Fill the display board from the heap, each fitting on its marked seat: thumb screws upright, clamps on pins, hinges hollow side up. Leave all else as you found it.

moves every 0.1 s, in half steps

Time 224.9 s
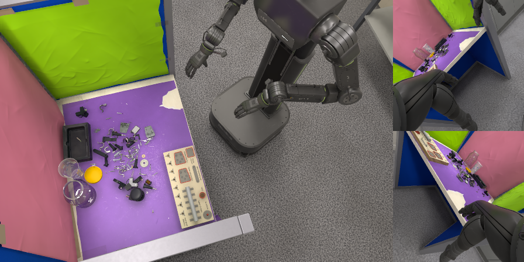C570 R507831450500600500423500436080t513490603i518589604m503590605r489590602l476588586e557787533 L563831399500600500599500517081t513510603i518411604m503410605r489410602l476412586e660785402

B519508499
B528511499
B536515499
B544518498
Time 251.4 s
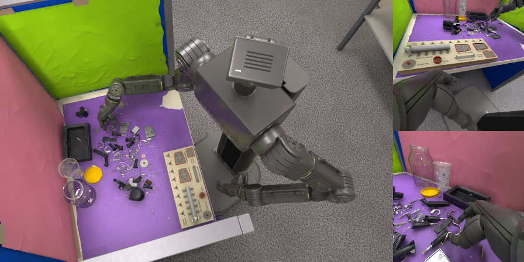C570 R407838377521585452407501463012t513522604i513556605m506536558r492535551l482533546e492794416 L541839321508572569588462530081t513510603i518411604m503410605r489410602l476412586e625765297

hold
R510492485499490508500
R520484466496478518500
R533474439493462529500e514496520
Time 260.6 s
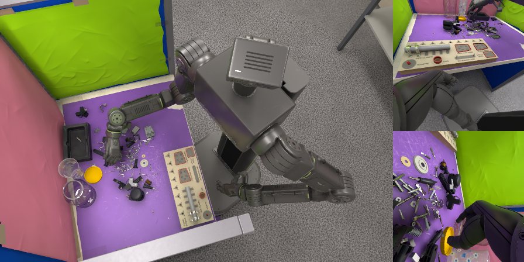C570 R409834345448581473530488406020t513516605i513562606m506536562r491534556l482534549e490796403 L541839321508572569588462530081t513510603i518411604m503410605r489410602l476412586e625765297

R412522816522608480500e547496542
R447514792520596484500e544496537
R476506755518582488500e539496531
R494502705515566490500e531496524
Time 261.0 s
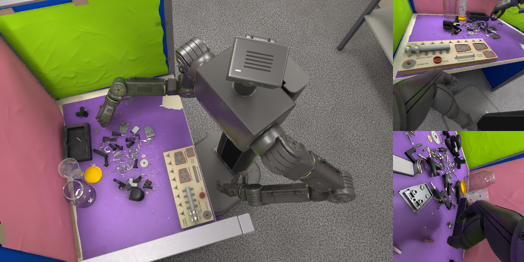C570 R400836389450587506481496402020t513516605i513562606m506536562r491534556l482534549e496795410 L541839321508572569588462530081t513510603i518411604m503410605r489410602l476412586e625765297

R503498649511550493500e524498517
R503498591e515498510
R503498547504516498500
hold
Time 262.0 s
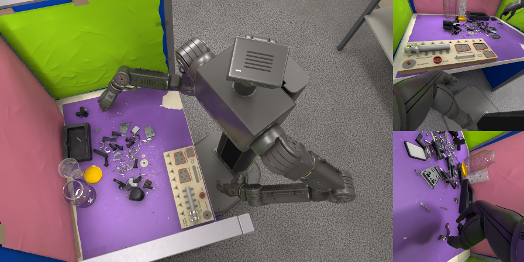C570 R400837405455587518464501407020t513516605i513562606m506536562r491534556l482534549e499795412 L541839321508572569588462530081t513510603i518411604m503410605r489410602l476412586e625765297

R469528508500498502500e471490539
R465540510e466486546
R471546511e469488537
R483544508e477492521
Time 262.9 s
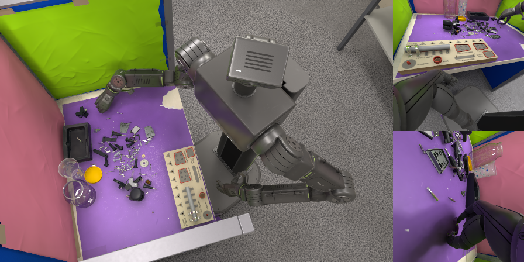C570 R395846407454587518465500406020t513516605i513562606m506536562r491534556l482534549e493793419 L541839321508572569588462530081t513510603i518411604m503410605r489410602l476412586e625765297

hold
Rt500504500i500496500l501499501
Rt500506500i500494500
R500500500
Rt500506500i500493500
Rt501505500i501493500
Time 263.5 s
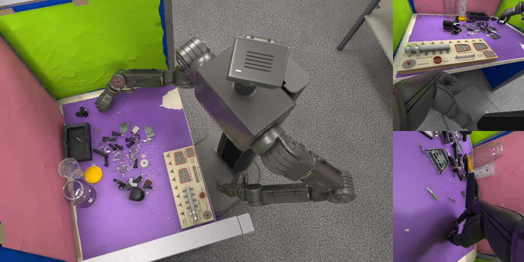C570 R395846407454587518465500406013t512522605i512558606m506536562r491533556l482533550e493793419 L541839321508572569588462530081t513510603i518411604m503410605r489410602l476412586e625765297

Rt500501499i500497499
Rt501505498i501493498m500500499r500500498l500500499
Rt501506498m500500498l500500498
Rm500500497r500500497
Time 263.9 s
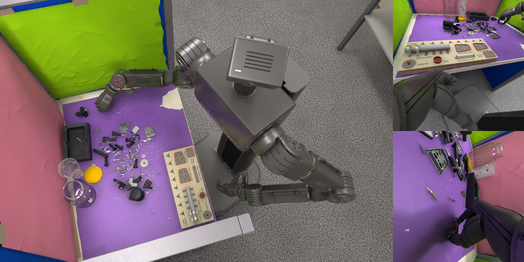C570 R395846407454587518465500406011t512522604i512556605m506536561r491533555l482533549e493793419 L541839321508572569588462530081t513510603i518411604m503410605r489410602l476412586e625765297

Rl500500498
Rm500500498r500500498
Rm500500498r500501498l500501498
hold
hold
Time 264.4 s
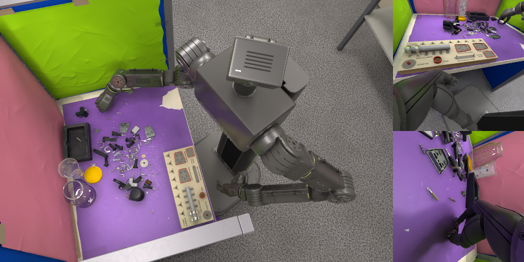C570 R395846407454587518465500406011t513522604i512556605m506536558r492534552l482534546e493793419 L541839321508572569588462530081t513510603i518411604m503410605r489410602l476412586e625765297

hold
R500496500
R500490500
R500480500
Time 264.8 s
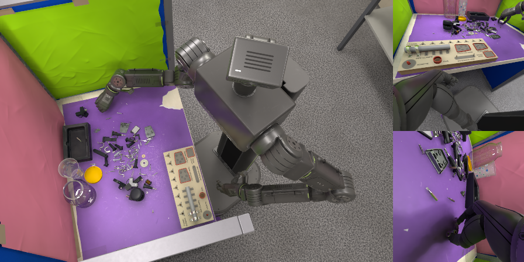C570 R395845407454587518465500406011t513522604i512556605m506536557r492534552l482534546e493793419 L541839321508572569588462530081t513510603i518411604m503410605r489410602l476412586e625765297

R500470500
R500462500
R500462500
R500470500
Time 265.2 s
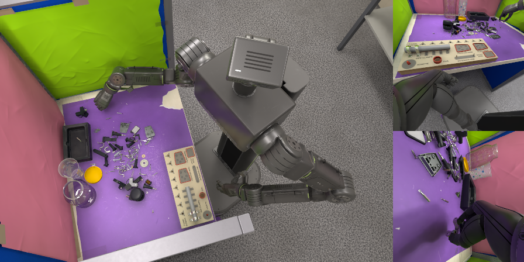C570 R395840407454587518465500406011t513522604i512556605m506536557r492534552l482534546e494793420 L541839321508572569588462530081t513510603i518411604m503410605r489410602l476412586e625765297

hold
hold
hold
hold
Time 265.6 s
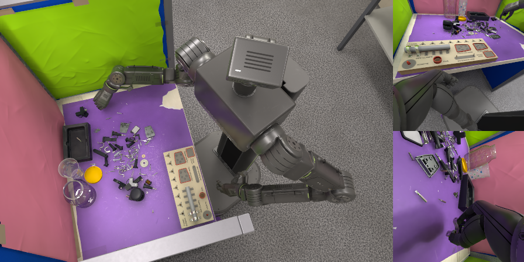C570 R395838407454587518465500406011t513522604i512556605m506536557r492534552l482534546e494792421 L541839321508572568588462530081t513510603i518411604m503410605r489410602l476412586e625765297

R500480500t499506499
R500458500
R500434500
R502420500e501496512
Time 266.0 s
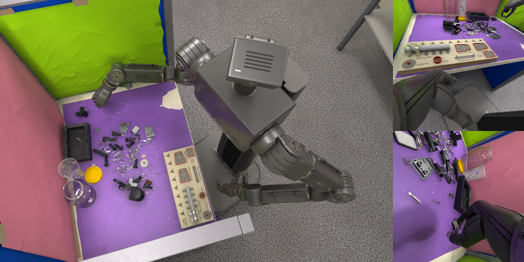C570 R394832407454587518465500406011t511522604i512556605m506536557r492534552l482534546e494792422 L541839321508572569588462530081t513510603i518411604m503410605r489410602l476412586e625765297

R502418500
R500428500
R500450500
R500472500t502505499
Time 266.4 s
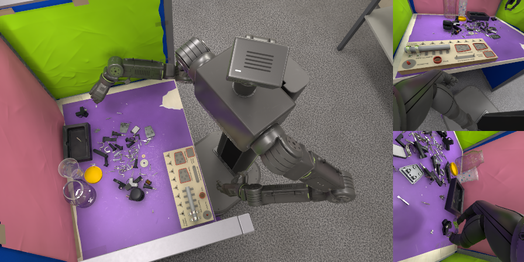C570 R395822407454587518465500406011t511522604i512556605m506536557r492534552l482534546e493791424 L541839321508572569588462530081t513510603i518411604m503410605r489410602l476412586e625765297

hold
hold
hold
hold
R500502500500502502500
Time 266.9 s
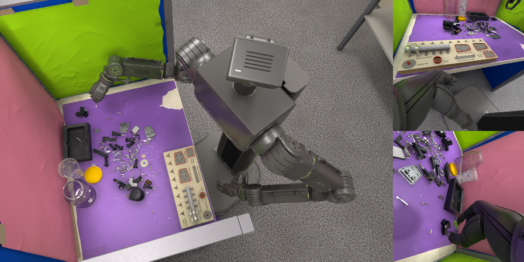C570 R395821407454587518465500406011t513522605i512556605m506536557r492534552l482534546e493791424 L541839321508572568588462530081t513510603i518411604m503410605r489410602l476412586e625765297

R502512496500508502500
R503530492500520500500t500506499e517510478
R506548485500536500500e526514465
R507560479500552500500e531514457
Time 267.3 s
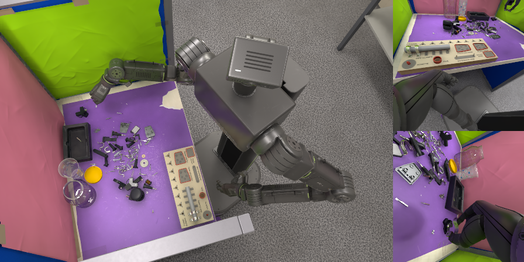C570 R395824406455587521457500410011t513522605i512556605m506536557r492534552l482534546e495792421 L541839321508572568588462530081t513510603i518411604m503410605r489410602l476412586e625765297

R507564473502564500500e532516451
R505558470502570500500e524514450
R502548468502574502500e512514449
R498538466500574502500e498512449
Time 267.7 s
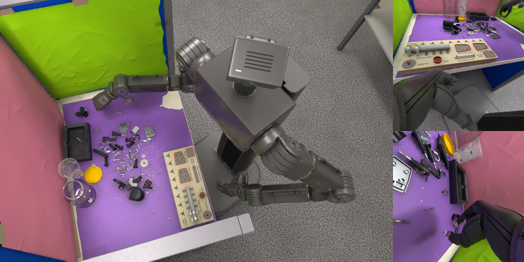C570 R396834403466587536428501430011t513522605i512556605m506536557r492534552l482534546e499795414 L541839321508572568588462530081t513510603i518411604m503410605r489410602l476412586e625765297

R492526463500576502500e484510450
R487512460500576502500t499506499i501493499r500501499e465508454
R481498459502576502500e447504453
R475484457502574502500m500501499e433502454
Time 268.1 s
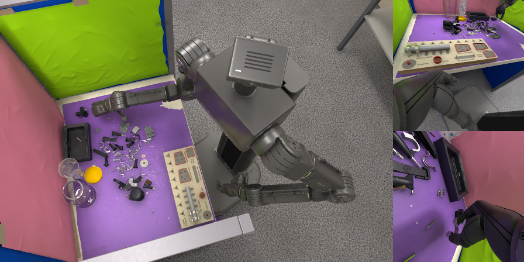C570 R395838397483587546407501463011t512522605i513555606m506536557r492535551l482534546e495796407 L541839321508572569588462530081t513510603i518411604m503410605r489410602l476412586e625765297

R471472456502568502500t501506498e427498451
R474470463502554502500e435496456 L500500500
R481474474502536502500e454494466
hold
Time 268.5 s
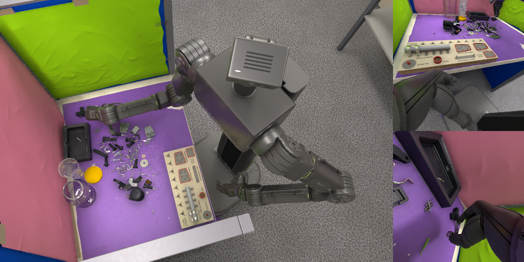C570 R392834391497586550400501494011t512522604i513555606m506537556r492535551l482534546e485796400 L541839321508572569588462530081t513510603i518411604m503410605r489410602l476412586e625765297

Rt501505499i501495498
hold
hold
hold
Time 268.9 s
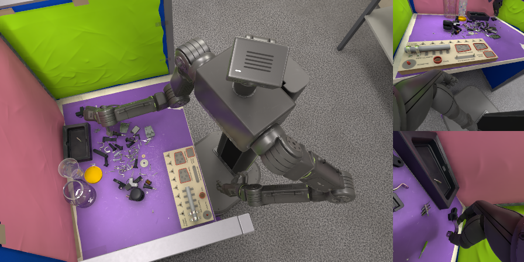C570 R391833390499586551400500497012t512522604i513555605m506537556r492535551l482534546e484795399 L541839321508572569588462530081t513510603i518411604m503410605r489410602l476412586e625765297

hold
R500516500
R502536500
R502554500
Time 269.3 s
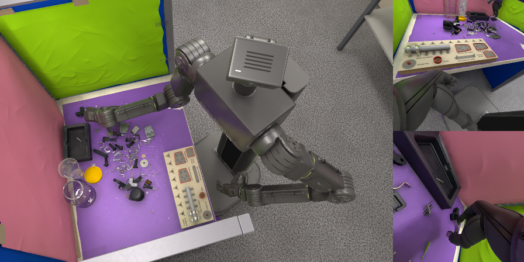C570 R391836390499586551400500497012t512522604i513555605m506537556r492535551l482534546e484795399 L541839321508572569588462530081t513510603i518411604m503410605r489410602l476412586e625765297

R502560500e495500507
R500556500e490498515
R500546502e488496519
R500530502e490496513
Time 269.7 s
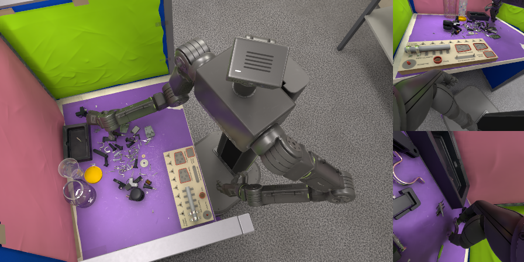C570 R391844390499586551400500497012t512522604i513555605m506537556r492535551l482534546e483795400 L541839321508572569588462530081t513510603i518411604m503410605r489410602l476412586e625765297

Re495498507
hold
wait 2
Rt500504499i500496499
Rt500501500i500499500
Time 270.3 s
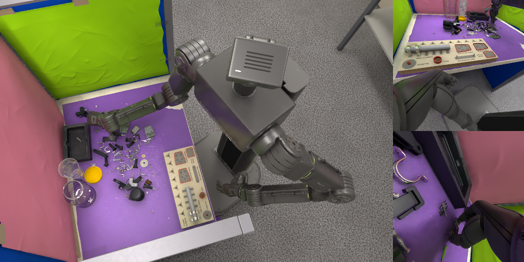C570 R391846390499586551400500497012t512522604i513555605m506537556r492535551l482534546e482795401 L541839321508572569588462530081t513510603i518411604m503410605r489410602l476412586e625765297

Rt500499500i500501500
Rt500499500i500501500
Rt500498500i500502500
Rt500497500i500503500
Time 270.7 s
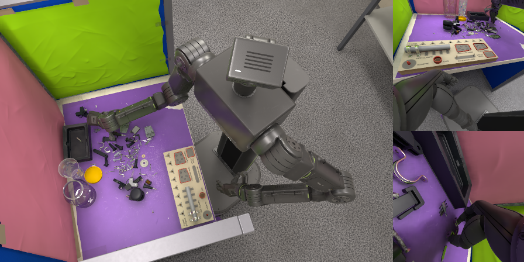C570 R391845390499586551400500497015t512520604i513557605m506537556r492535551l482534546e482795401 L541839321508572569588462530081t513510603i518411604m503410605r489410602l476412586e625765297

Rt500496500i500503500
Rt500497500i500503500m500500502r500500502l500500501
Ri500502500m500499504r500499503
Ri500502500m500500504r500498503
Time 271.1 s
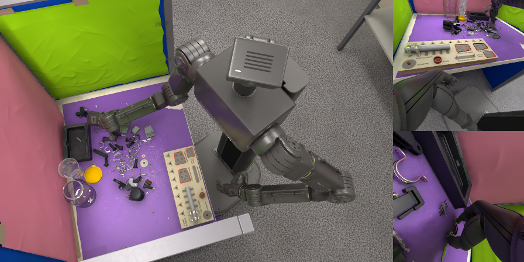C570 R391845390499586551400500497019t512517604i513561605m506537559r492534553l482534547e482795401 L541839321508572569588462530081t513510603i518411604m503410605r489410602l476412586e625765297

Rm499500504r500499503l500500501
Rl500500501
Rl500500501
Rl500500501
R502496502l501499502
R501480508e498498518
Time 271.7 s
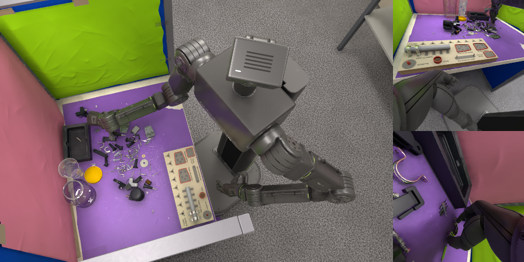C570 R391845390499586551400500497020t512517604i513562605m505537562r492534555l482534548e482795401 L541839321508572569588462530081t513510603i518411604m503410605r489410602l476412586e625765297

R500460514496500500500e501498528
R500448520480500500500e505496541
R499448524458500499500
R499460526434500496500
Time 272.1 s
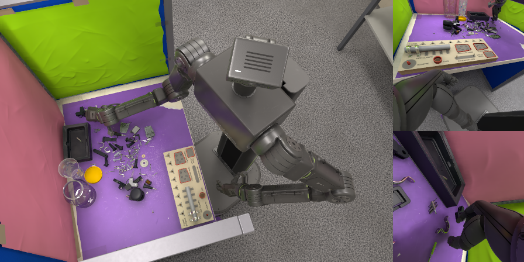C570 R391839392499590543400500497020t512517604i513562605m505537562r492534555l482533549e483794406 L541839321508572569588462530081t513510603i518411604m503410605r489410602l476412586e625765297

R499474528416498496500e519488575
R499486528406498497500e519484581
R499492526402498496500e517482579
R497494524408500497500
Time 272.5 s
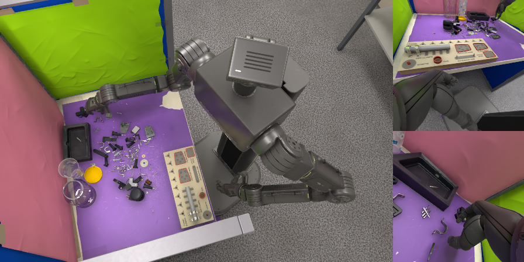C570 R391837395502600499400502496020t512517604i513562605m505537562r492534555l482533550e486793417 L541839321508572569588462530081t513510603i518411604m503410605r489410602l476412586e625765297

R497494524416500498500
R498496520428500500500
R498498516442500499500
R499498510462502500500
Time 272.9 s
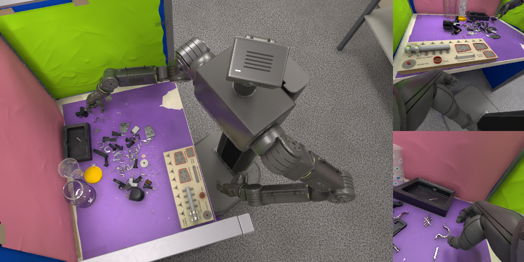C570 R391837397503591460400501495020t512517604i513562605m505537562r492534555l482533550e486790424 L541839321508572568588462530081t513510603i518411604m503410605r489410602l476412586e625765297

R499498506
hold
hold
hold
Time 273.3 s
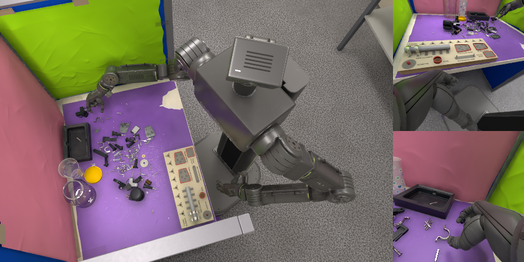C570 R391836397503587452400500495020t512517604i513562605m505537562r492534555l482533550e486790425 L541839321508572568588462530081t513510603i518411604m503410605r489410602l476412586e625765297

hold
R502512486496500500500
R503524474494502499500
R506538466492502501500
R506544468494502501500
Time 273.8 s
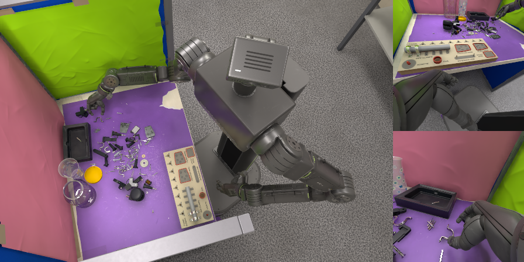C570 R391839394502586449400500496020t512517604i513562605m505537562r492534555l482533550e486791423 L541839321508572568588462530081t513510603i518411604m503410605r489410602l476412586e625765297

R505546478
R501540488
R501528494
hold
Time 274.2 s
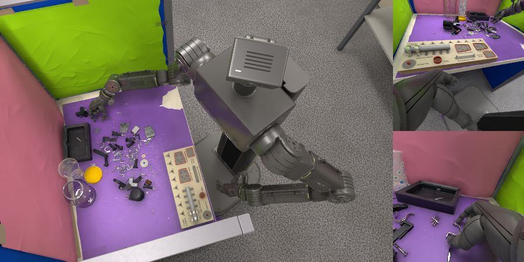C570 R391845391502585448400500496020t512517604i513562605m505537562r492534555l482533550e486792420 L541839321508572568588462530081t513510603i518411604m503410605r489410602l476412586e625765297

hold
hold
hold
Rt500502500i500497500
R500502500t500507500i500492500
